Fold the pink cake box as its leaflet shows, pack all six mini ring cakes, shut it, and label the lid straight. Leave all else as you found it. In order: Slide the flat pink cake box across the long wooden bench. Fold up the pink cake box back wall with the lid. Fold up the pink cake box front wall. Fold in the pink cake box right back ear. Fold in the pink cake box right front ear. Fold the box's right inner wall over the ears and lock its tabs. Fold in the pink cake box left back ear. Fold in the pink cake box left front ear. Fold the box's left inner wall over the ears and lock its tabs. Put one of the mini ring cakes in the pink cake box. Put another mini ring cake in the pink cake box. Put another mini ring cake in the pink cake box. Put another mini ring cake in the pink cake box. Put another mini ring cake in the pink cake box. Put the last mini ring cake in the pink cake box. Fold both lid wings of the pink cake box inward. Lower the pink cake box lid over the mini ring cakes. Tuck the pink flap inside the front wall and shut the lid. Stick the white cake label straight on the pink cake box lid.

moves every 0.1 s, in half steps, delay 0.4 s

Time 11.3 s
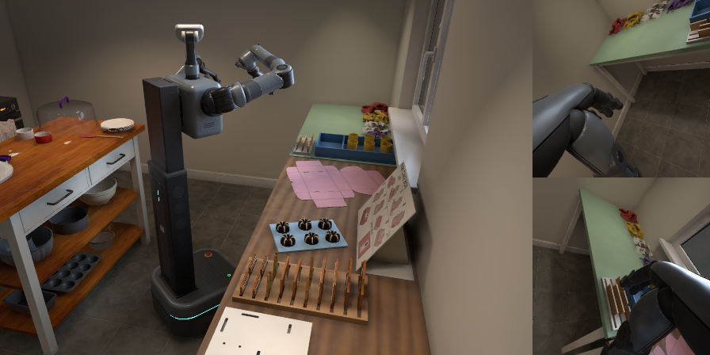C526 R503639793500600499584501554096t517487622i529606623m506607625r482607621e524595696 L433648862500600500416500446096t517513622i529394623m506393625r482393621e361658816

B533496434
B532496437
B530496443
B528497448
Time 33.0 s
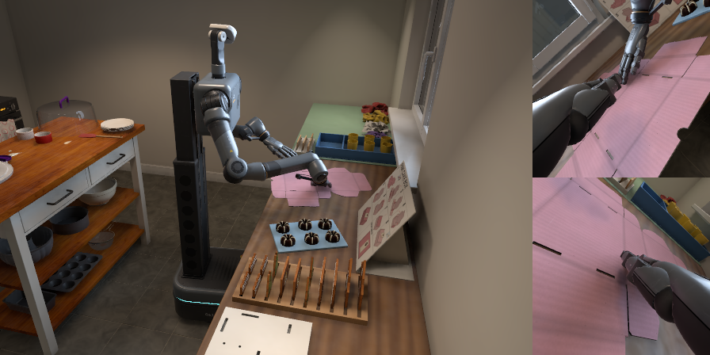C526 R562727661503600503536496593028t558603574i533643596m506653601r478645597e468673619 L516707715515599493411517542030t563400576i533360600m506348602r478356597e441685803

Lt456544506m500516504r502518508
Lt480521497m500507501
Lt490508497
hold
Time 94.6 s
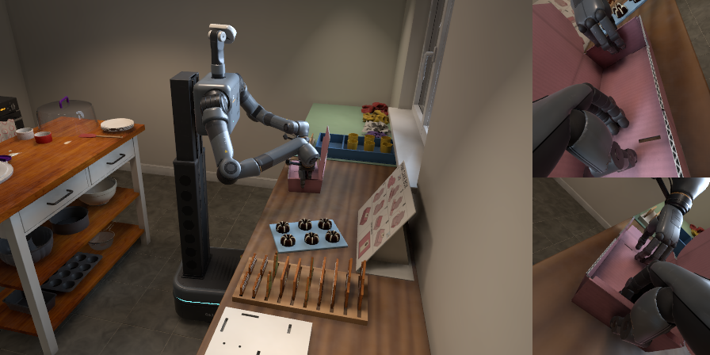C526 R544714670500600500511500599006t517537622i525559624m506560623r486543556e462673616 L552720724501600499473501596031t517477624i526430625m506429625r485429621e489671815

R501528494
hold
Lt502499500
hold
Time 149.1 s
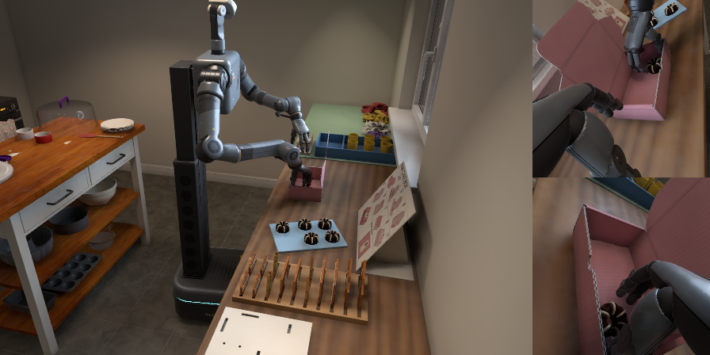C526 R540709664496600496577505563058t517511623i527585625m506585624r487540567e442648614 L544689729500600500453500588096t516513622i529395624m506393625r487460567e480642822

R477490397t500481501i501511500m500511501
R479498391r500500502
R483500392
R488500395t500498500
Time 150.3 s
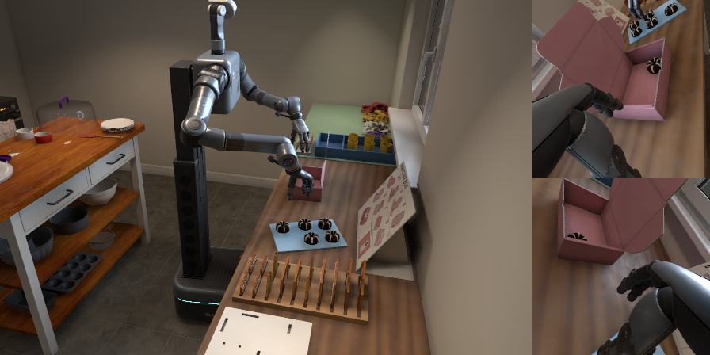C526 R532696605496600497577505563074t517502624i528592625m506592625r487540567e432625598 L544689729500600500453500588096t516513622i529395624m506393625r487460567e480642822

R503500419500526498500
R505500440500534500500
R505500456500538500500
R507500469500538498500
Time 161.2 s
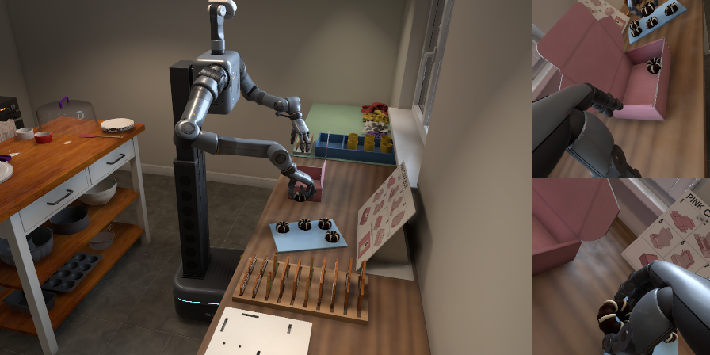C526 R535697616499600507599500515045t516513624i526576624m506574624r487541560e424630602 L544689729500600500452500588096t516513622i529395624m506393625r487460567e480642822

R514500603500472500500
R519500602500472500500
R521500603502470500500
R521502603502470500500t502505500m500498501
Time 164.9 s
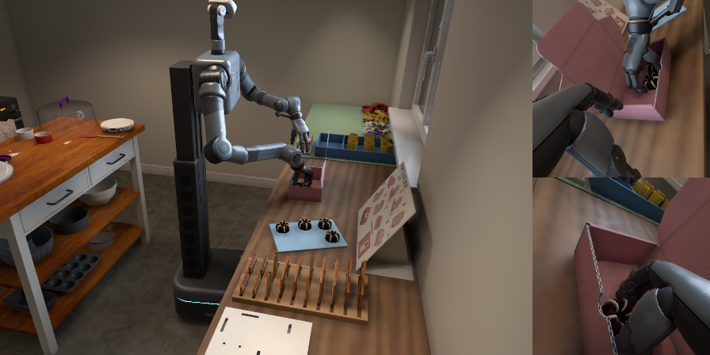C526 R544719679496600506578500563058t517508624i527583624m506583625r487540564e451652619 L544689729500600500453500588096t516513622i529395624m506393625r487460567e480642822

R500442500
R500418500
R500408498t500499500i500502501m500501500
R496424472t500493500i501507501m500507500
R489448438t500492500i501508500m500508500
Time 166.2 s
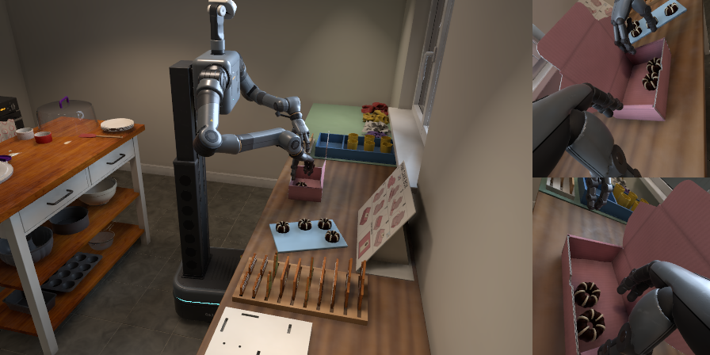C526 R538696654496600506578499563073t517502624i528592625m506592625r487540567e440632601 L544689729500600500453500588096t516513622i529395624m506393625r487460567e480642822

R496500397
R498500397
R498500397
R500500398
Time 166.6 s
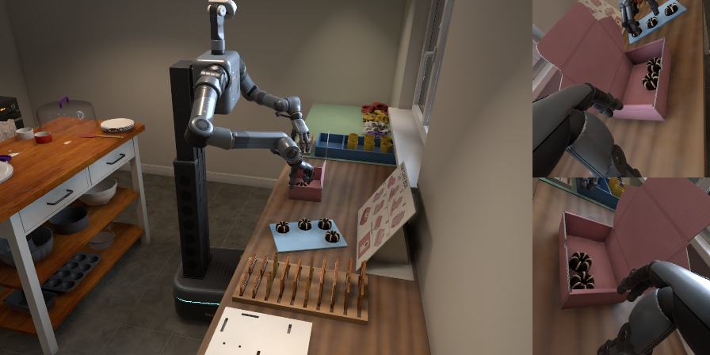C526 R535696631496600506578499562073t517502624i528592625m506592625r487540567e435622596 L544689729500600500453500588096t516513622i529395624m506393625r487460567e480642822

R499502400
R501502400500502502500
R507502401500510502500
R516500407500520500500
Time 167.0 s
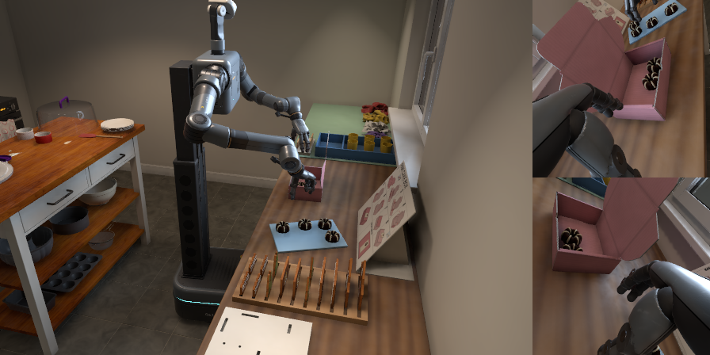C526 R535696608496600506578499562073t517502624i528592625m506592625r487540567e436620595 L544689729500600500452500588096t516513622i529395624m506393625r487460567e480642822

R522502425498528498500
R526500444498532498500
R529500461498536500500
R529500471498536500500
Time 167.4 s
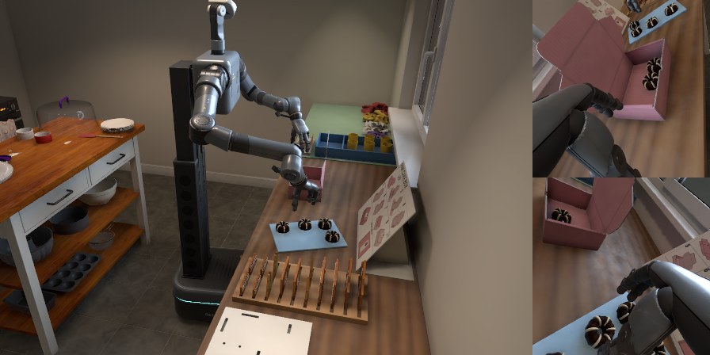C526 R537696586496600506581500558073t517502624i528592625m506592625r487540567e442623596 L544689729500600500452500588096t516513622i529395624m506393625r487460567e480642822

R527500477498536498500
R527502481498536498500
R529502482500536498500
R528500484500536498500
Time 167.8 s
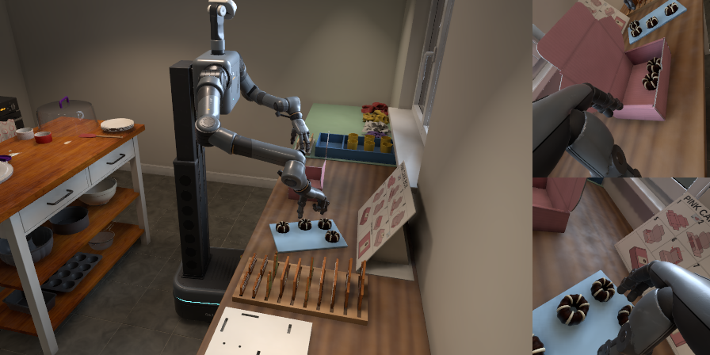C526 R543697575498600507593499536073t517502624i528592625m506592625r487540567e446624596 L544689729500600500452500588096t516513622i529395624m506393625r487460567e480642822

R528500484498534498500e506496499
R528500486498534498500
R526500485498536498500
R527502488500536498500
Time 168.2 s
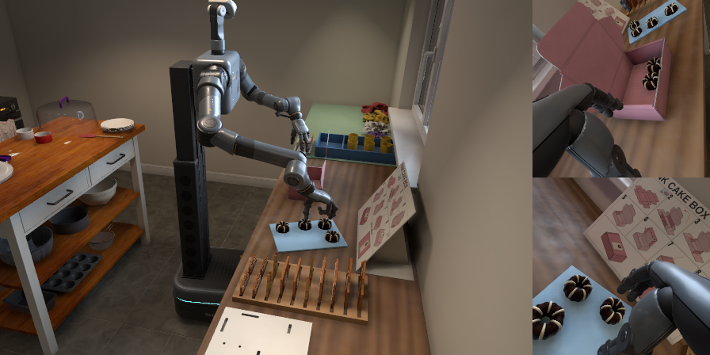C526 R549697570501600507600498509073t517502624i528592625m506592625r487540567e447624596 L544689729500600500452500588096t516513622i529395624m506393625r487460567e480642822

R528500486500536498500
R527502488498536498500
R520500492498524498500
R509500498500510500500
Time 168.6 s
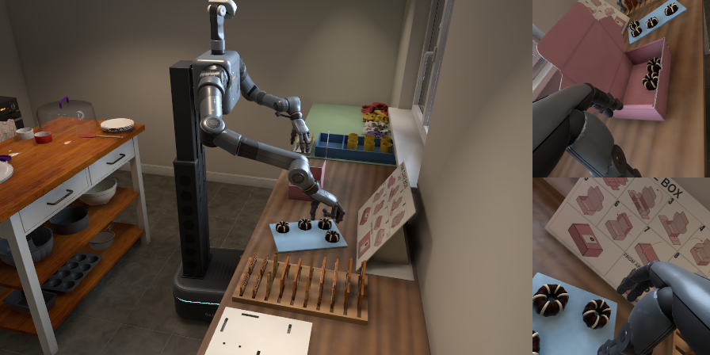C526 R555697567503600506599498486073t517502624i528592625m506592625r487540567e449625597 L544689729500600500453500588096t516513622i529395624m506393625r487460567e480642822

R500498498
hold
hold
hold
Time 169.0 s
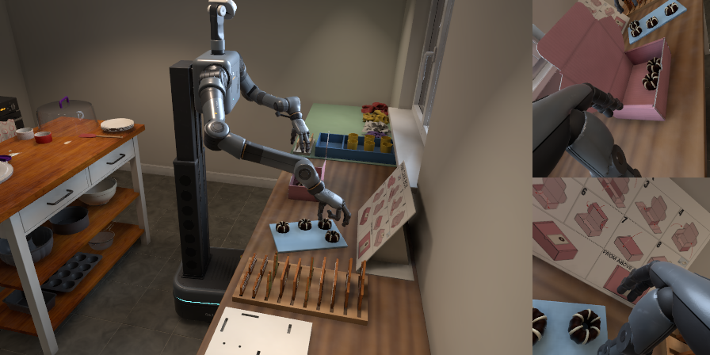C526 R561697565506600505593496463073t517502624i528592625m506592625r487540567e453629599 L544689729500600500452500588096t516513622i529395624m506393625r487460567e480642822

hold
hold
hold
hold
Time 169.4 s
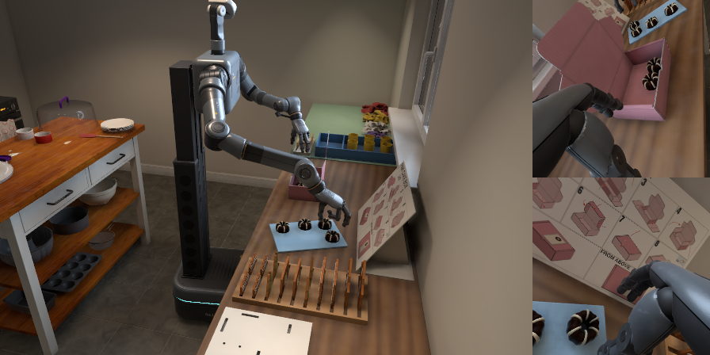C526 R561697565506600505593497462073t517502624i528592625m506592625r487540567e452629599 L544689729500600500453500588096t516513622i529395624m506393625r487460567e480642822

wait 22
R509534514
R516566528t500501500i500498500m500498500
R514574528m500499500
R511564517t500504500i500497500m500497499r500500497
R505556507t500499500i500499500m500499500r500501500
R500548502t500503500i500498500m500497500r500500499
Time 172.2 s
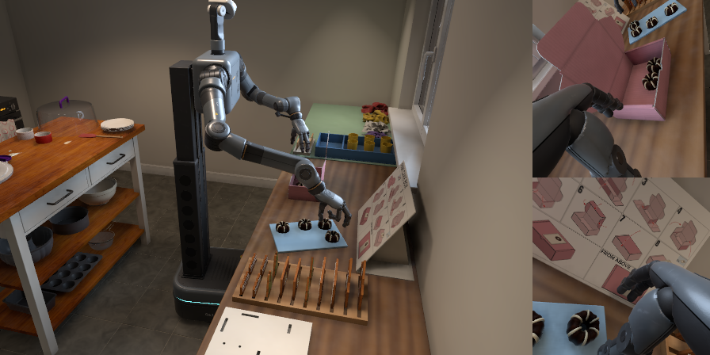C526 R562702567506600506593497463073t517502624i528592625m506592625r487540567e455633602 L544689729500600500453500588096t516513622i529395624m506393625r487460567e480642822

R498528502t500500499i500501500m500501500r500500502
R498510500m500501500
Rt500499500i500501500r500500501
Rt500503500i500497500m500497500
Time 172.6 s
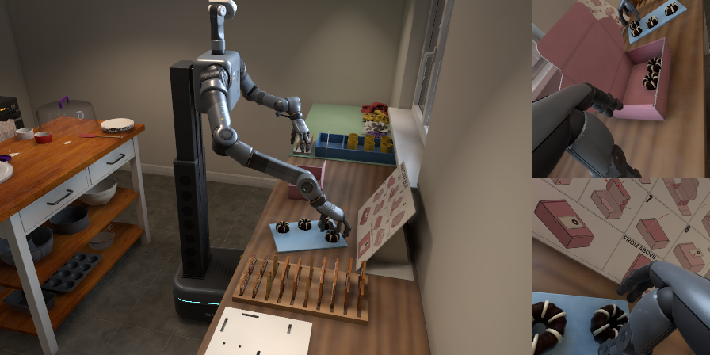C526 R564715570506600505593497463069t517503624i527589625m506589624r487540566e460638607 L544689729500600500452500588096t516513622i529395624m506393625r487460567e480642822

Rt500507500i499495500m500495500
Rt500505500i499495500m500495500
Rt500505500i499495500m500495500
Rt500505500i500495500m500495500
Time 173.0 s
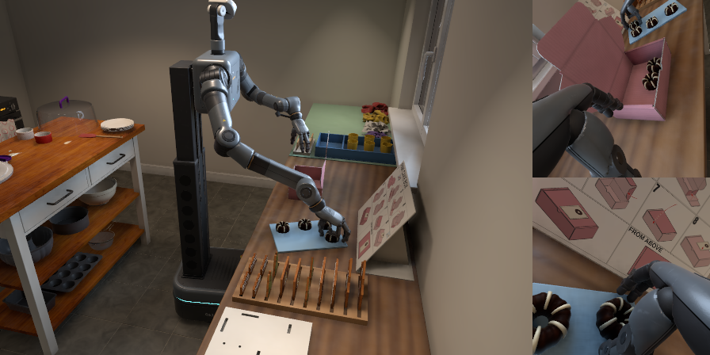C526 R564718570506600505593496463069t517504623i527590625m506590625r487540567e461638607 L544689729500600500452500588096t516513622i529395624m506393625r487460567e480642822

Ri500495500m500495500
Rt500504500i500495500m500495500
Rt500504500i500495500m500495500
Rt500499500i500501500m500495500
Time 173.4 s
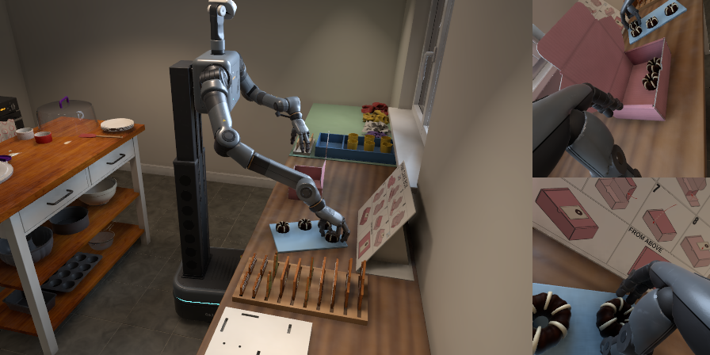C526 R564718570506600505593496462057t517510623i527584625m506584625r487540567e461638607 L544689729500600500453500588096t516513622i529395624m506393625r487460567e480642822

Rt500503500i500499500m500499500
Rt500506500i500498500r500500497
hold
R500496500t500506500i500497500m500498499r500500497
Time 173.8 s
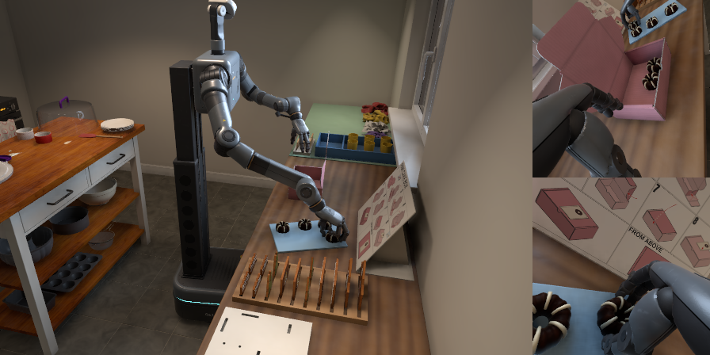C526 R564718570506600505593496462050t517512623i526579625m506579625r487540567e461638607 L544689729500600500453500588096t516513622i529395624m506393625r487460567e480642822

R500476500m500496499r500500497
R500454500i500496499r500500497
R500444500i500497500r500500497
R500448502r500501498
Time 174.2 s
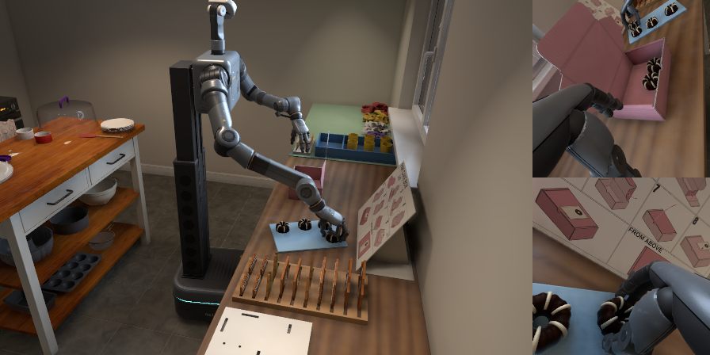C526 R564718570506600505593497462049t517514624i527580625m506579625r487540564e461638607 L544689729500600500453500588096t516513622i529395624m506393625r487460567e480642822

R500466502
Rt501506500i500497500r500501499
hold
hold
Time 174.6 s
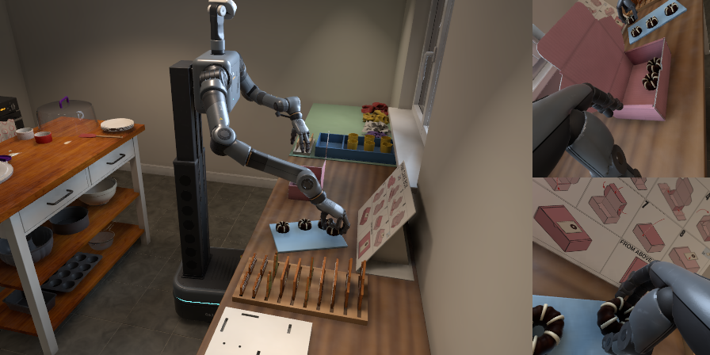C526 R564707570506600505593496462048t517514624i526578625m506578624r487541561e456635604 L544689729500600500453500588096t516513622i529395624m506393625r487460567e480642822

hold
hold
hold
hold
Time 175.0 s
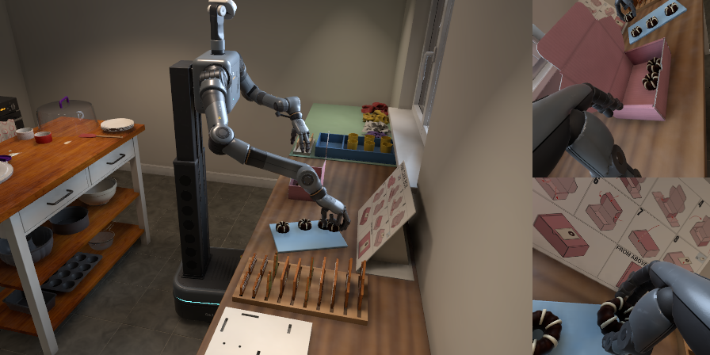C526 R563706570506600505593497462046t517515624i526578625m506578624r487541560e456634603 L544689729500600500453500588096t516513622i529395624m506393625r487460567e480642822

hold
hold
Rt500506499i500496499m500497500
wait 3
R483466504500494500500
R463438510502486498500
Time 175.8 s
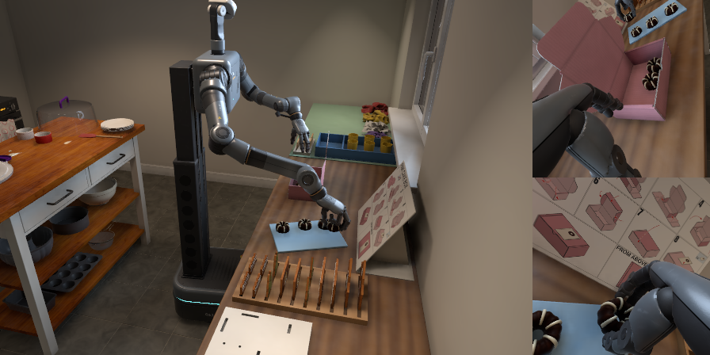C526 R564706570506600505593497462045t517516624i526577624m506577625r487541560e456634603 L544689729500600500453500588096t516513622i529395624m506393625r487460567e480642822

R437452517504476499500e432444463
R418484527506468499500e427440470
R415498535508466500500
R423500545508466500500
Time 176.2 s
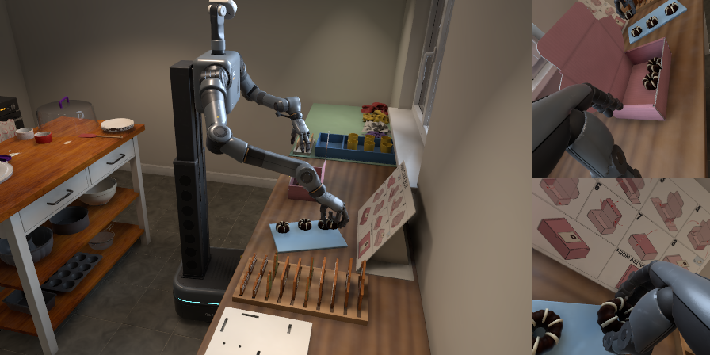C526 R561701571506600506594496465044t517516624i526577624m506577625r487541560e454633602 L544689729500600500452500588096t516513622i529395624m506393625r487460567e480642822

R437500564506466499500
R453500582506468499500
R473498594506472499500
R490498602506476499500
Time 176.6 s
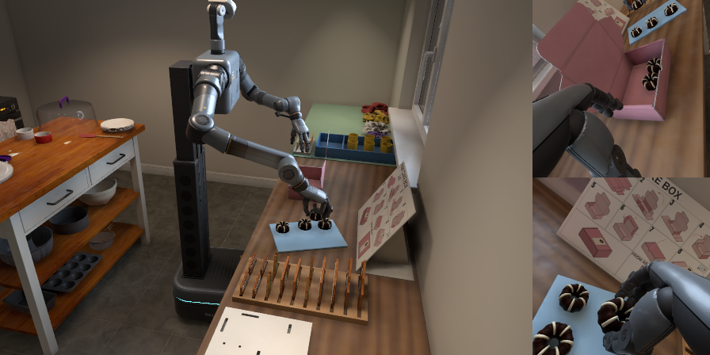C526 R542697578505599512599496490044t517516624i526577624m506576625r487541560e435618595 L544689729500600500453500588096t516513622i529395624m506393625r487460567e480642822

R498498604506480499500
R501500600504480501500
R500500602504480501500
R502498603504482499500
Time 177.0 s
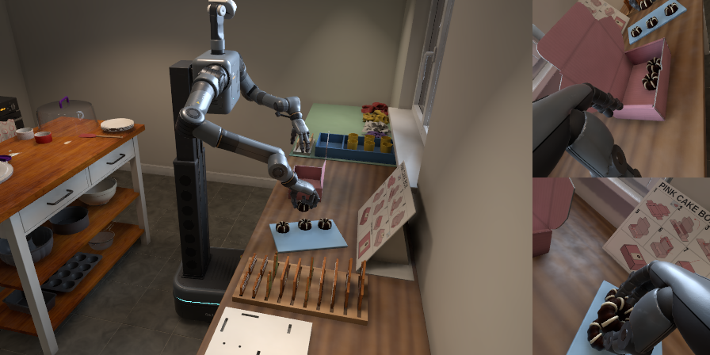C526 R535697598503599516599495511044t517516624i526577624m506576625r487541560e429615594 L544689729500600500453500588096t516513622i529395624m506393625r487460567e480642822

R502498603504482499500
R505500601504482499500
R509500600504482499500
R513500601504484499500
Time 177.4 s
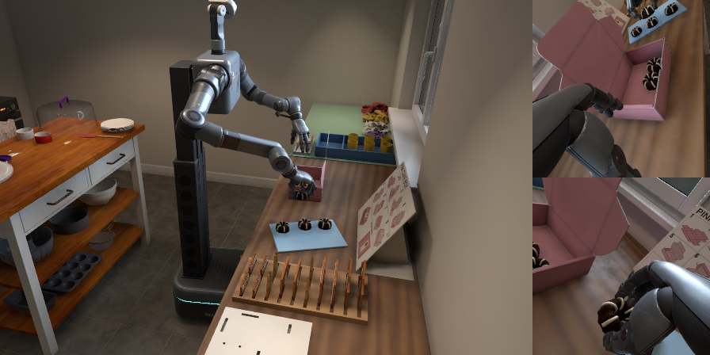C526 R535697621501598519597494525044t517516624i526577624m506576625r487541560e429618595 L544689729500600500452500588096t516513622i529395624m506393625r487460567e480642822

R517500600504484499500
R519500600504484499500
R521498599504486499500
R521500599502486498500
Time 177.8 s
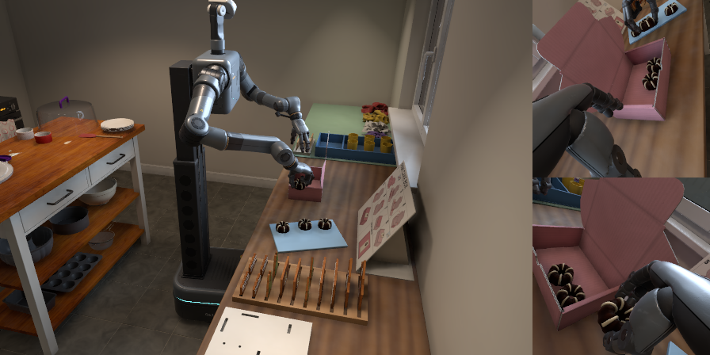C526 R537696643499598522592493538044t517516624i526577624m506576625r487541560e433626598 L544689729500600500452500588096t516513622i529395624m506393625r487460567e480642822

R521500599502486498500
R520502598504486499500
R520512596502488498500
R519524592502492500500
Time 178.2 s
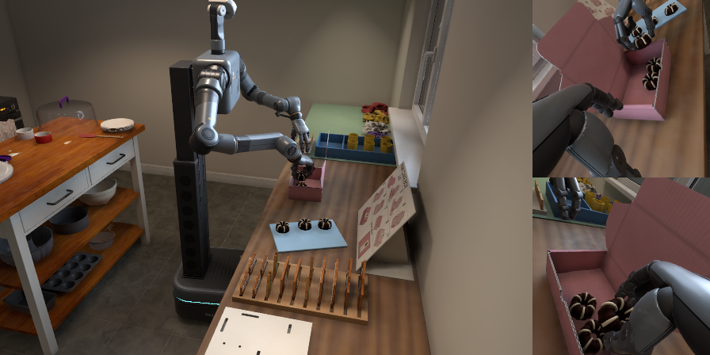C526 R541696666497597524587491548044t517516624i526577624m506576625r487541560e442637604 L544689729500600500452500588096t516513622i529395624m506393625r487460567e480642822

R515546573502496500500
R510566549
R505572524
R501568506
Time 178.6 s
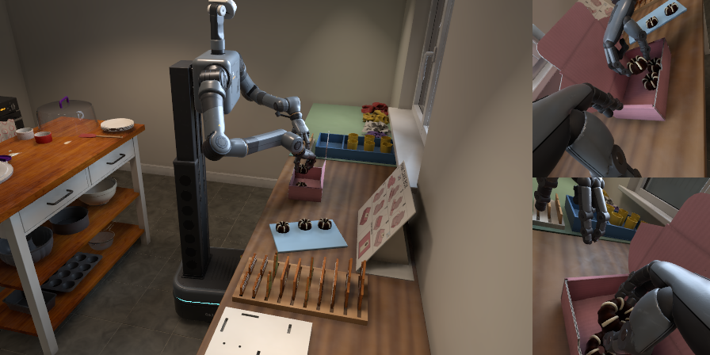C526 R545699687494597525582490556044t517516624i526577624m506576625r487541560e453647613 L544689729500600500452500588096t516513622i529395624m506393625r487460567e480642822

R498554498
R498538498
R498520500
hold
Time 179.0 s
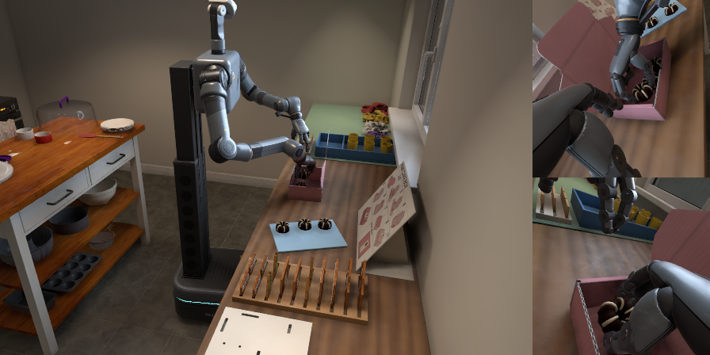C526 R547714694494596526582490556044t517516624i526577624m506576625r487541560e455652621 L544689729500600500452500588096t516513622i529395624m506393625r487460567e480642822

hold
hold
hold
hold
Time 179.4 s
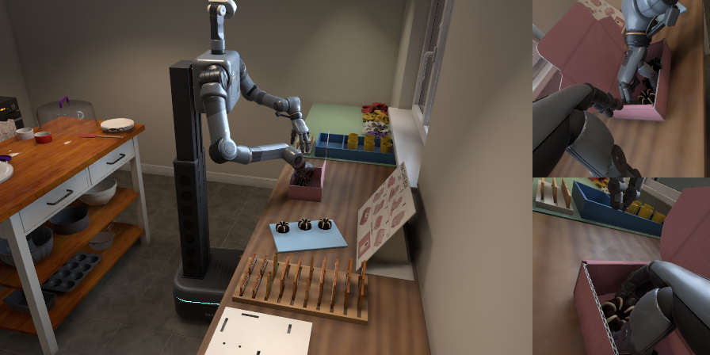C526 R547719694495596526582489556044t517516623i526577624m506576625r487541560e456653623 L544689729500600500453500588096t516513622i529395624m506393625r487460567e480642822

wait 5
Rt501503500i500499500m500499500
Rt500501500i500499500m500499500
R500502498t500499500i500501500m500501500
Rt500498500i500502500m500502500
Rt500497500i500503500m500503500
Rt500496500i500503500m500503500
Rt500494500i500505500m500505500r500499502
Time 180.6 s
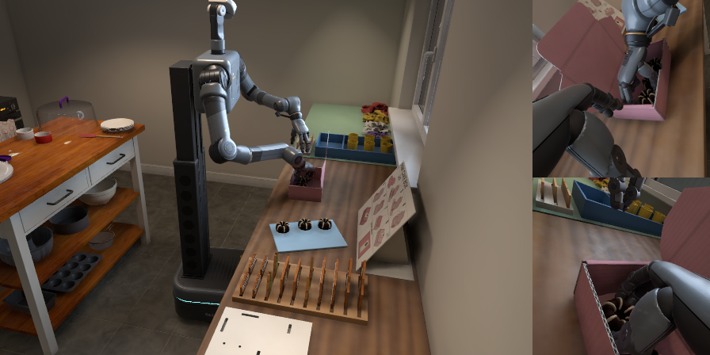C526 R547719694495596526582489556044t517516623i526577624m506577625r487541560e456653623 L544689729500600500453500588096t516513622i529395624m506393625r487460567e480642822

Rt500493500r500499504
Rt500493500i500502500r500499505
Rt499494500r500500505
Rt499494500r500500503
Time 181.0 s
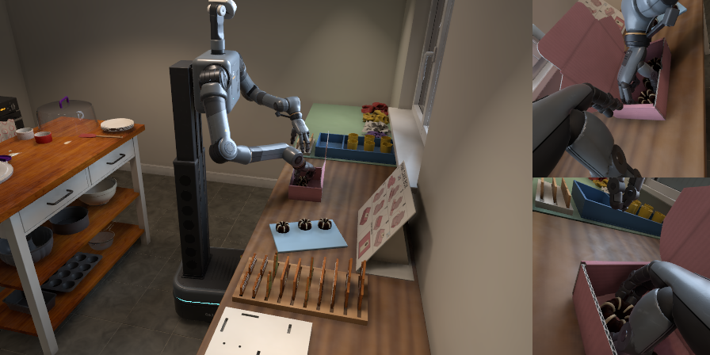C526 R547719694495596526582489556050t517514623i527581624m506581625r487541560e456653623 L544689729500600500452500588096t516513622i529395624m506393625r487460567e480642822

hold
Rr500500501
hold
Rt500498500i500501500
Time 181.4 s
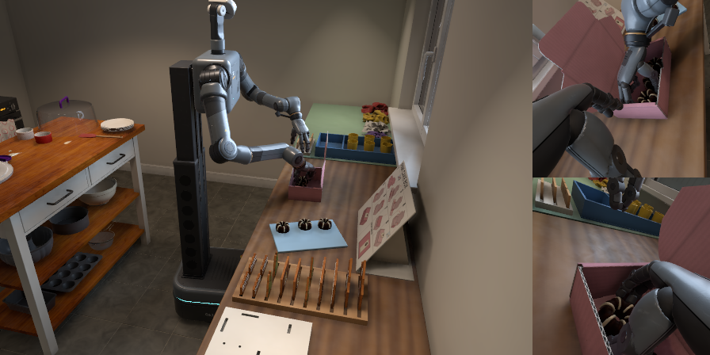C526 R547718694495596526582489556057t517509623i527583624m506583625r487540566e456653623 L544689729500600500452500588096t516513622i529395624m506393625r487460567e480642822

Rt500499500
R498486500
R498450500t500500501
R500418498t500502500
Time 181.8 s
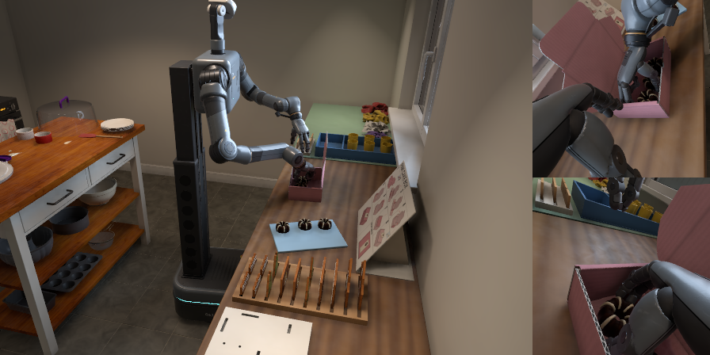C526 R547718694495596526582489556059t517507623i527583624m506583625r487540567e456653623 L544689729500600500453500588096t516513622i529395624m506393625r487460567e480642822

R499404496t500503500
R495414476t500496500i501506501m500507500
R488446440t500493500i501508500m500509500
R481476410
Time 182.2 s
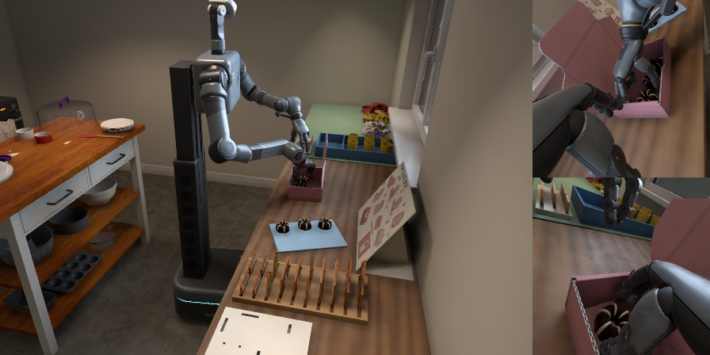C526 R547709694495596526582489556060t517507624i527583624m506583625r487540567e455652620 L544689729500600500453500588096t516513622i529395624m506393625r487460567e480642822

R478490395500498500500
R478496393
R478498395
R478498395e465444464
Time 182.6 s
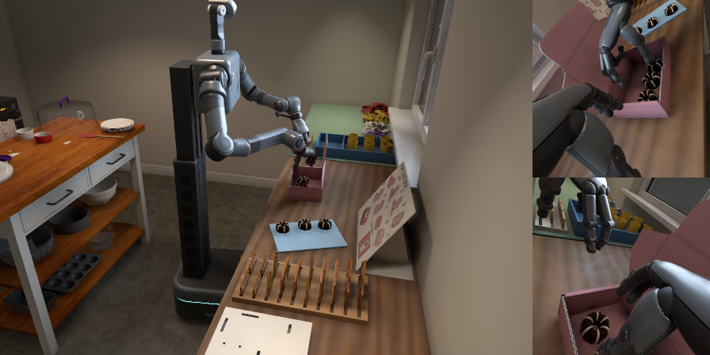C526 R544696682495597526582490556071t517503624i528590625m506591625r487540567e451643610 L544689729500600500453500588096t516513622i529395624m506393625r487460567e480642822

R478498395e468446470
R476500394500504502500
R474498394496512501500
R470498401493520503500
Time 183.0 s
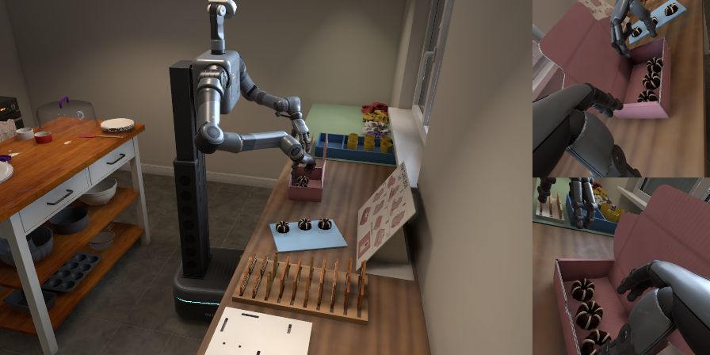C526 R540695658495597526582489556074t517501624i528591624m506592625r487540567e443630599 L544689729500600500453500588096t516513622i529395624m506393625r487460567e480642822

R470500414491528502500
R471500424487532501500
R473500435485534503500
R475500443487534503500
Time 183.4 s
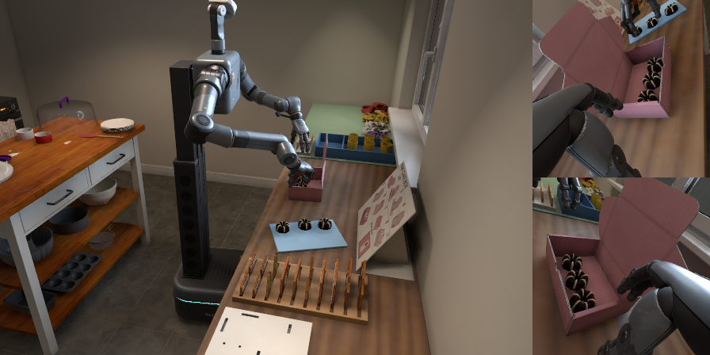C526 R534695635497597523587491549074t517501624i528591624m506592625r487540567e434618595 L544689729500600500453500588096t516513622i529395624m506393625r487460567e480642822

R477500446487534501500
R477502446487536501500
R477502446487536501500
R477500448485536501500
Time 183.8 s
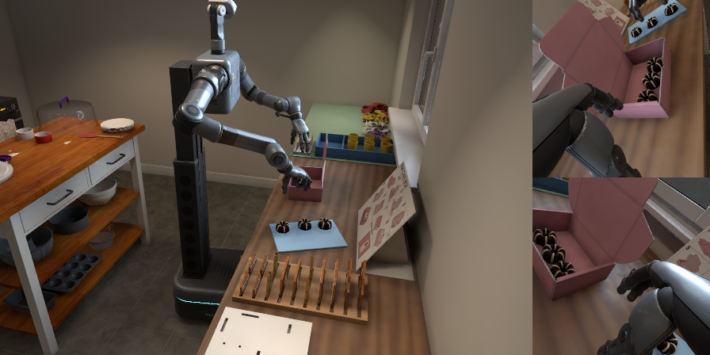C526 R529695620500599515596496527074t517501624i528591624m506592625r487540567e426611594 L544689729500600500453500588096t516513622i529395624m506393625r487460567e480642822

R477500448485536501500
R479502448487536503500
R480502449487534503500
R482504449487534501500
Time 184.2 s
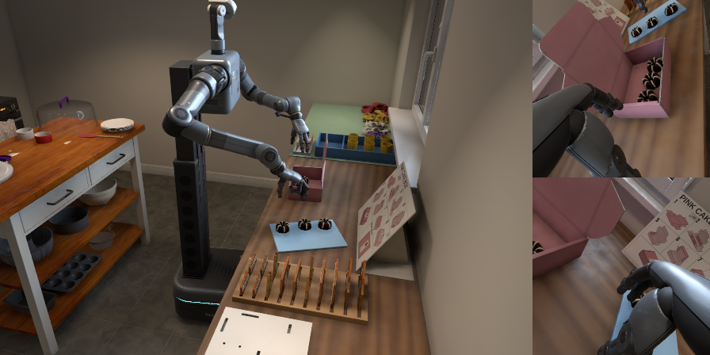C526 R524695607501600505600499500074t517501624i528591624m506592625r487540567e415618600 L544689729500600500453500588096t516513622i529395624m506393625r487460567e480642822

R482504449487536501500
R482502449487536503500
R484502451485534503500
R488502461487528501500
